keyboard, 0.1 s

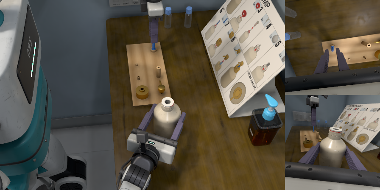R 61 855 648, 36 17 92, 93 1 -37, 79. L 24 850 990, 0 100 0, 11 0 -99, 25. Base. Camera 926, -1 76 64, 100 2 0

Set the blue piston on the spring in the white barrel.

R> x6 L> f6
